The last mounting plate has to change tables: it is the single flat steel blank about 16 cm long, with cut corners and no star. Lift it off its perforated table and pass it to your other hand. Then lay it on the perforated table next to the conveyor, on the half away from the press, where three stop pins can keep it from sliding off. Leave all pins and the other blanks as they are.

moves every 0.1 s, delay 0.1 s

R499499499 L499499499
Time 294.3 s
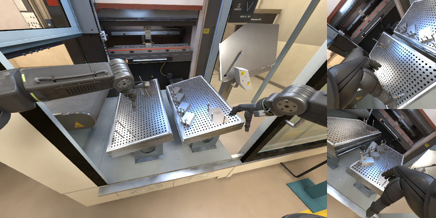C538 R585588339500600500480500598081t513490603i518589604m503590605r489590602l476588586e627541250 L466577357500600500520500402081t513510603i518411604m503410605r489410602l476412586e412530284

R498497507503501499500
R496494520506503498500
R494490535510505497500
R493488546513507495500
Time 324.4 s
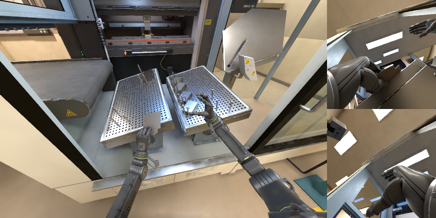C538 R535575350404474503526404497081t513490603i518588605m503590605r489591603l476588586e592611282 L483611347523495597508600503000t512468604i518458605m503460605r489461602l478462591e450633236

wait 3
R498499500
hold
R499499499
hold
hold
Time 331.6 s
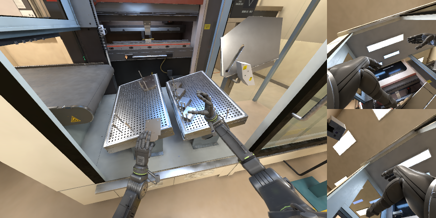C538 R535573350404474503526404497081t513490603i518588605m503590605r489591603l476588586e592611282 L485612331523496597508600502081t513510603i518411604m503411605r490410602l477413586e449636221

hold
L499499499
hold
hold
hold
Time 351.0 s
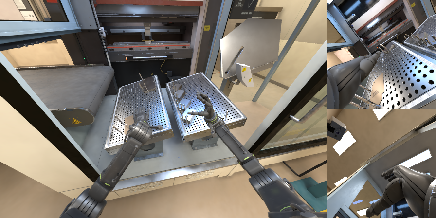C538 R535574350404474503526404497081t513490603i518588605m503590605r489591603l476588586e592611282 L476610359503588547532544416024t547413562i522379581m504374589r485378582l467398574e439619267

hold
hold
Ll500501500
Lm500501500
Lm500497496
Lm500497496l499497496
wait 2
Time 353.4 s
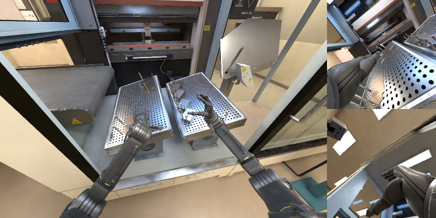C538 R535574350404474503526404497081t513490603i518588605m503590605r489591603l476588586e592611282 L476610359503588547532544416024t547413562i522379581m504374590r485378582l467398574e439619267

Ll500501500
hold
hold
Ll499497496
hold
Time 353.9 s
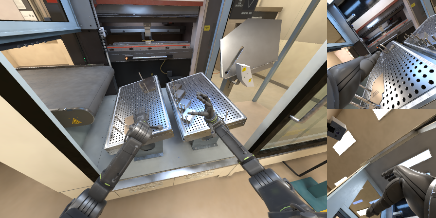C538 R535574350404474503526404497081t513490603i518588605m503590605r489591603l476588586e592611282 L476610359503588547532544416024t547413562i522379581m504374589r485378582l467399575e439619267

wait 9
Lm500501500
Lm500497496
Lm500497496
hold
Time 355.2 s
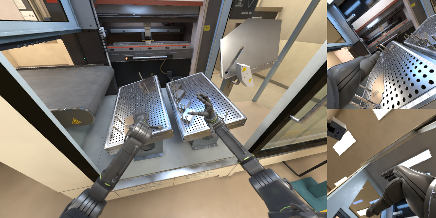C538 R535574350404474503526404497081t513490603i518588605m503590605r489591603l476588586e592611282 L476610359503588547532544416023t547413562i522379581m504375590r485378582l467398574e439619267

Ll500501500
hold
hold
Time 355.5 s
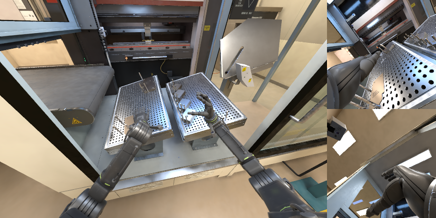C538 R535574350404474503526404497081t513490603i518588605m503590605r489591603l476588586e592611282 L476610359503588547532544416024t547413562i522379581m504374589r485378582l467399574e439619267

Ll500497496
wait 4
Ll499498497
hold
hold
hold
Lm500501500
Lm500497496
hold
hold
Lm500497496
hold
Lm500501500
Lm500497497
done
